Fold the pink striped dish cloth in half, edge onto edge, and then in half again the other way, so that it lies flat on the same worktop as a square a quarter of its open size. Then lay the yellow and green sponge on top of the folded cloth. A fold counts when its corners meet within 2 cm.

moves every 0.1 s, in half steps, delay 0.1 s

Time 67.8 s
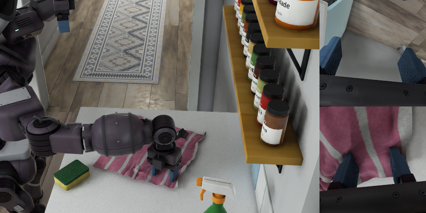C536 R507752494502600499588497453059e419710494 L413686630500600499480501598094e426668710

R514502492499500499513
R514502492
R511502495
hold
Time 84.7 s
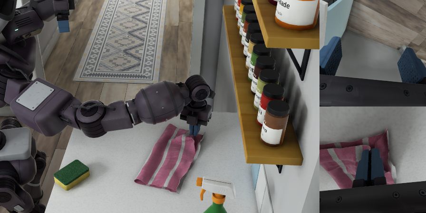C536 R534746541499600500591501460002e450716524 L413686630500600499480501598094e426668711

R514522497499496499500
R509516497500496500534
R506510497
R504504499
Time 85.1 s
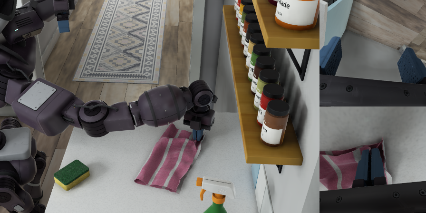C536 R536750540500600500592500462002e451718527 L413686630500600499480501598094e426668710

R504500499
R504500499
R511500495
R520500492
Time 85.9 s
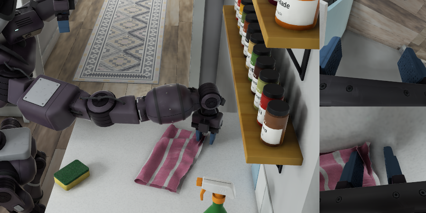C536 R543750537499600500592501462036e457716537 L413686630500600499480501598094e426668710

R514468495
R504462499499498499497
R499464499499490499500
R494468503499480501500
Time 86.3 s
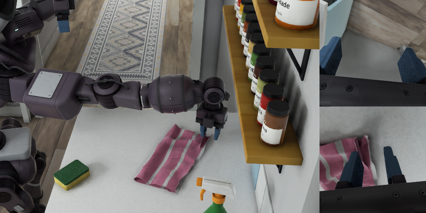C536 R546743536500600500593500463036e461708551 L413686630500600499480501598094e426668710

R488474508499470501500
R481478512499466501500
R474484508499464501500
R467482518500456503500
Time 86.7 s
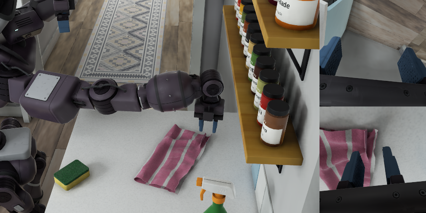C536 R543738538499600499599501484033e459708543 L413686630500600499480501598094e426668711

R458482526500446503500
R453486526500440503500
R450490526500438503500
R454496527500438503500
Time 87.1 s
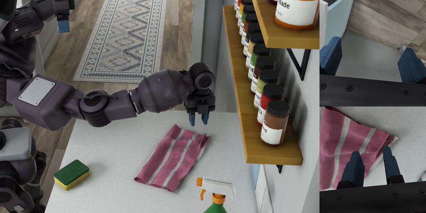C536 R534734543498600498597502524033e453710530 L413686630500600499480501598094e426668710

R458504526500440503500
R466514519500440503500
R474524514499438501500
R484528510497438503500
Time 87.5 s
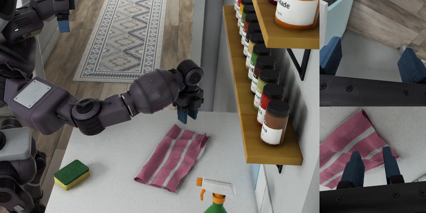C536 R526736548498600497576503565033e448712521 L413686630500600499480501598094e426668711

R493526504498440504500e495500491
R499520501500450503500
R500514500500464500500
R500508500500480500500
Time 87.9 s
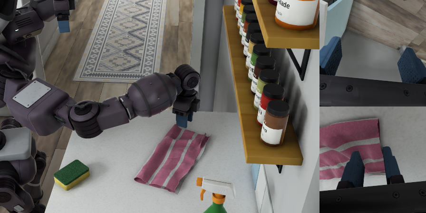C536 R524741549498600496544505589033e446713519 L413686630500600499480501598094e426668710

hold
hold
R500502500500502500495
R506510497
R513524496504500499500
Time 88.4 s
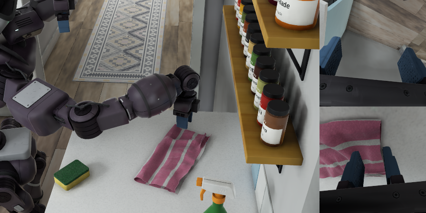C536 R524742549498600495539505592033e446713519 L413686630500600499480501598094e426668710

R520532495507500499500
R521530496506502497500
R518526496506502497500
R516522496506500497500
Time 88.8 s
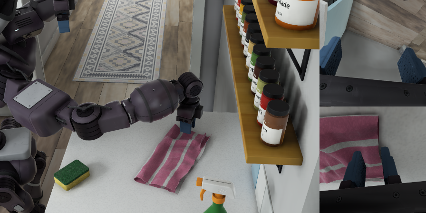C536 R528747548499600499540501592028e447715520 L413686630500600499480501598094e426668710

R510518496
R504514502
R500508500
hold
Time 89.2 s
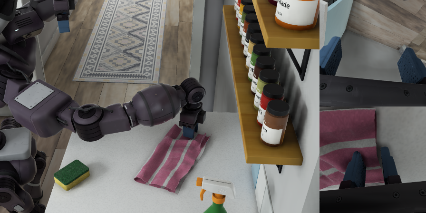C536 R530751547500600502540498592028e447717521 L413686630500600499480501598094e426668710

R500502500
hold
R500504500
R500504500500500500493
R499502499
R499502496500500500486
R499502493
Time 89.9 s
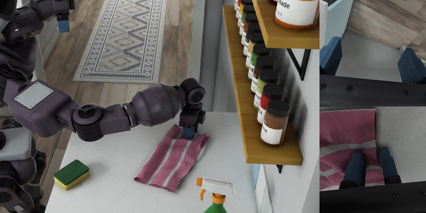C536 R530752547500600501540499592028e447717520 L413686630500600499480501598094e426668710

R497502494501500499490
R497502494501500499494
R497502491500500500494
R497502491
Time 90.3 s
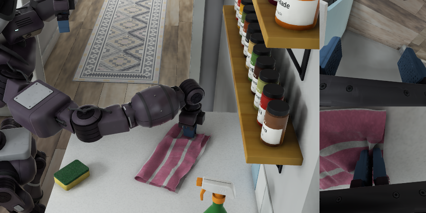C536 R529752546501600502540498592006e446717519 L413686630500600499480501598094e426668710

R496504493
R497502494
R499502496
R500504497
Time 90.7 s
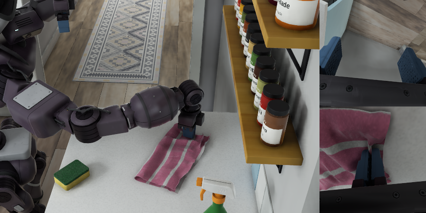C536 R529752544501600502540498592002e446717518 L413686630500600499480501598094e426668710

hold
hold
R501494499
R503486497
R506482497
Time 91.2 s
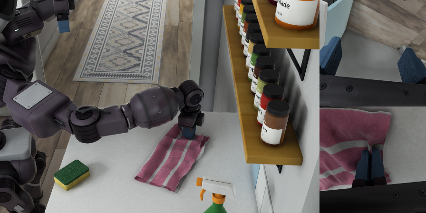C536 R529751544500600502540498592002e446717518 L413686630500600499480501598094e426668710

R509482497
R511488495
R511492495
hold
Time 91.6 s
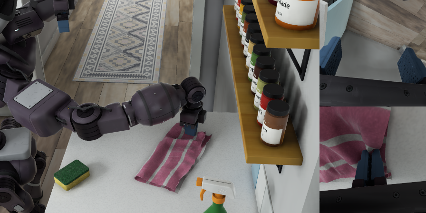C536 R530748543500600502540498592002e447716520 L413686630500600499480501598094e426668710

hold
R500500500
hold
hold
hold
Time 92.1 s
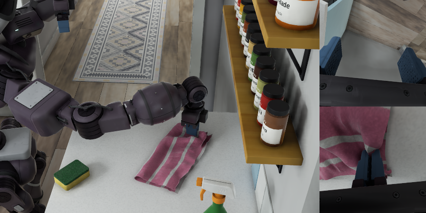C536 R531747543500600502540498592002e448715521 L413686630500600499480501598094e426668710

R507500499
R514500497
R517502498
R516504499
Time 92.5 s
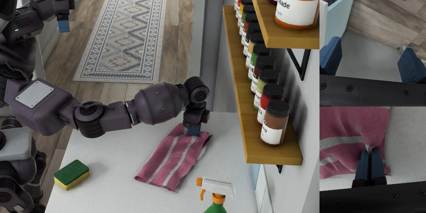C536 R533747543500600502540498592002e449715523 L413686630500600499480501598094e426668710

R511508500
R507512499
R503514497
R500514500500500500517
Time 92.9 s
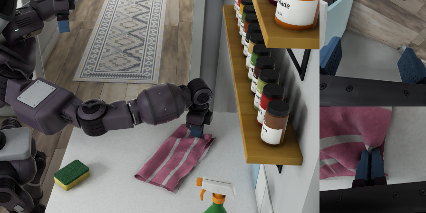C536 R535749542500600502540498592002e450716525 L413686630500600499480501598094e426668710

R501508504
R504502507500500500535
R505500511
R505500514
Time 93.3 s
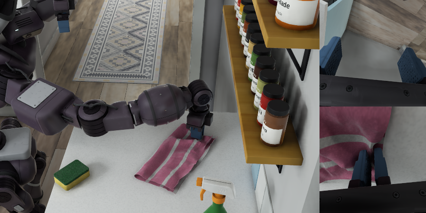C536 R536750543500600502540498592017e451717526 L413686630500600499480501598094e426668710

R504500510
R501496504
R499480499497500500500
R494464497494500503500
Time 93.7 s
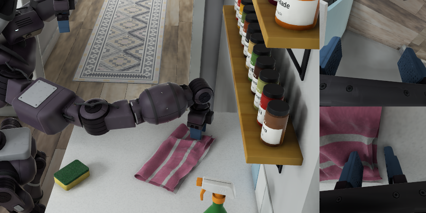C536 R536750545500600501540499592037e452717527 L413686630500600499480501598094e426668710

R489460497493500504500
R485468495493500504500
R490482496
hold
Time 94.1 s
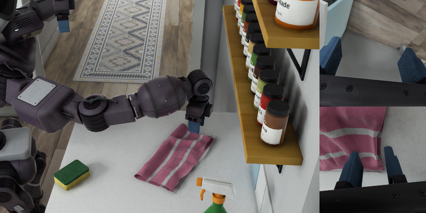C536 R534742544498600496540504592037e452713527 L413686630500600499480501598094e426668710

hold
hold
R500502500500502500488
R501512501501504499500
R503524503504506496500
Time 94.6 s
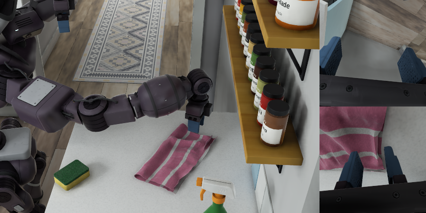C536 R534742544498600496540504591037e451713527 L413686630500600499480501598094e426668710

R506528503507506496500
R506524500507506496500
R504522502506506497500
R504520502506504497500
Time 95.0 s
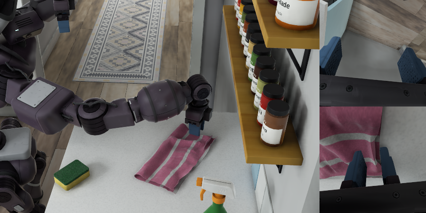C536 R535747545501600500544499590025e451715526 L413686630500600499480501598094e426668710

R504518502
R501512501
R500506500
R500504500
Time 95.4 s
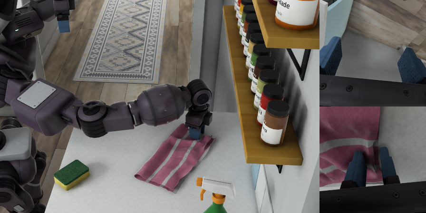C536 R536751545502600503546497589025e450717525 L413686630500600499480501598094e426668710

R500504500
R500504500500502500492
R497504497
R497504494500500500484
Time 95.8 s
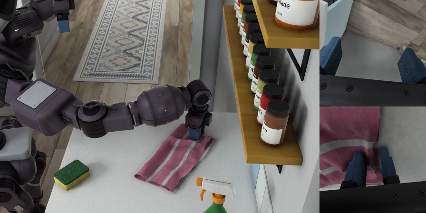C536 R536751545502600503547497588025e450717525 L413686630500600499480501598094e426668710

R496502493
R496502493500500500495
R497502491500500500495
R497502491
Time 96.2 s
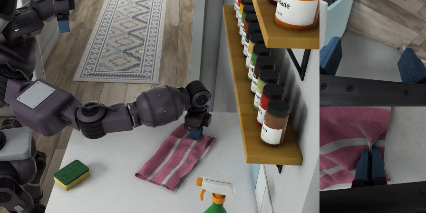C536 R535752544502600503547497588002e450717524 L413686630500600499480501598094e426668710

hold
R499502496
hold
hold
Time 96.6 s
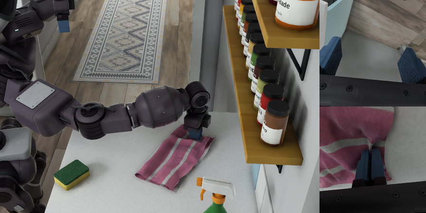C536 R534752543502600503547497588002e449717523 L413686630500600499480501598094e426668710

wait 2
R502488496
R500474492
R502464490
R503464489
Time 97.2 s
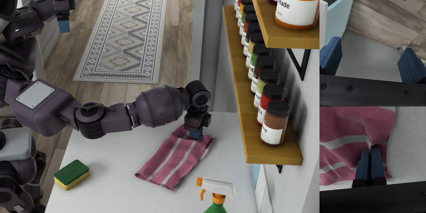C536 R534749542502600503547497588002e449716523 L413686630500600499480501598094e426668710

R509468486
R516476482
R519494485
R519514488
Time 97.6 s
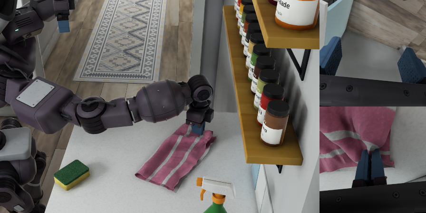C536 R536742539502600503547497588002e451713526 L413686630500600499480501598094e426668710

R514526492
R507526499
R501516501
hold
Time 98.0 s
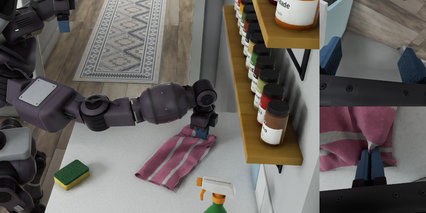C536 R539746537501600503547497588002e453714529 L413686630500600499480501598094e426668710

hold
hold
R503504506
R503506514
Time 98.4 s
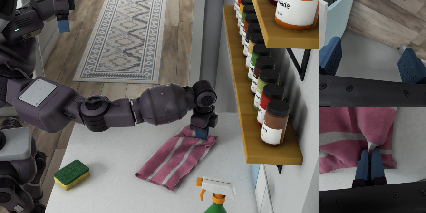C536 R539747537502600503547497588002e452714529 L413686630500600499480501598094e426668710

R501508516
R500512511
R501514507
R503514506500500500517
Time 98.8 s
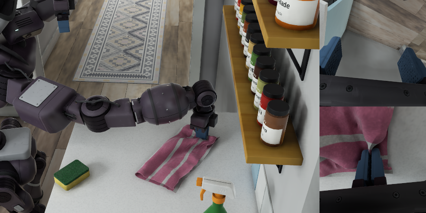C536 R539749540502600503547497588002e453715529 L413686630500600499480501598094e426668710

R503510506
R504504507500500500537
R504500510
R507498513
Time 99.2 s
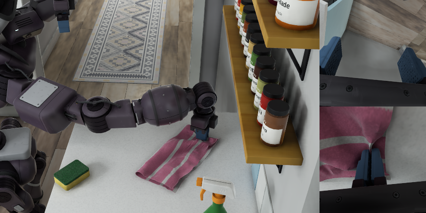C536 R540751541502600503547497588005e453716530 L413686630500600499480501598094e426668710

hold
R503496503
R499480501497500503500
R497464503493502504500
